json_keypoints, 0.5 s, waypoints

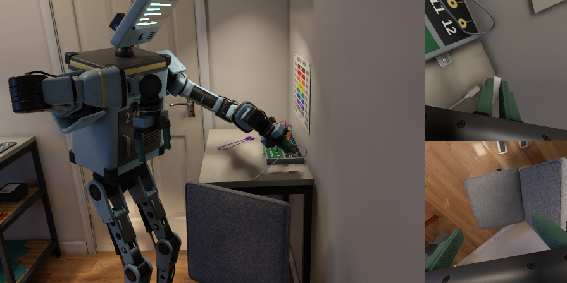R 377 -264 247, 0 0 -100, 1 100 0, 110. L 608 295 88, 64 32 -69, 77 -25 59, 11. Base. Camera 1125 -1091 637, -51 80 -32, 85 52 -6
{"right": {"points": [376.6, -264.3, 367.3, 376.2, -329.0, 247.1, 377.3, -199.0, 247.4]}, "left": {"points": [531.2, 256.6, 171.0, 620.2, 291.5, 96.8, 596.7, 299.1, 78.6]}, "base": [0.0, 0.0, 0.000]}

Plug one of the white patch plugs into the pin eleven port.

{"right": {"points": [376.7, -264.2, 366.8, 376.3, -329.0, 246.7, 377.4, -199.0, 246.9]}, "left": {"points": [517.0, 311.2, 199.6, 596.6, 355.1, 120.7, 585.8, 345.4, 106.9]}}
